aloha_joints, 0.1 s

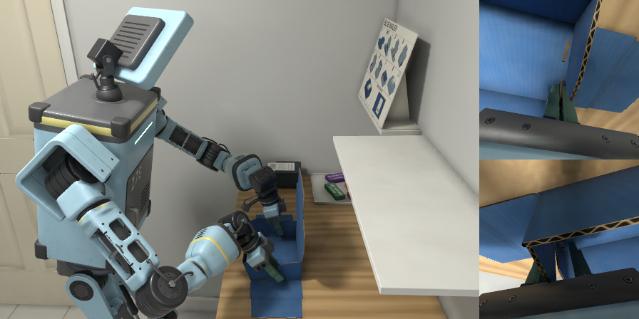R joints 52 25 -69 102 13 -80 67, 493 -87 32, 60 2 -80, -2 100 0, 33. L joints 55 26 -59 94 36 -88 53, 498 141 28, 27 0 -96, -1 100 0, 3. Torso joints 501. Base. Camera 501 -1133 865, -9 91 -41, 100 9 -4
[0.953, 0.451, -1.022, 1.639, 0.637, -1.536, 0.929, 0.02, 0.909, 0.431, -1.205, 1.787, 0.220, -1.391, 1.178, 0.30, 0.501, 0.000, 0.000, 0.000]

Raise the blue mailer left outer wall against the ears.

[0.956, 0.444, -1.023, 1.614, 0.644, -1.529, 0.916, 0.04, 0.927, 0.413, -1.228, 1.716, 0.204, -1.337, 1.184, 0.27, 0.501, 0.000, 0.000, 0.000]
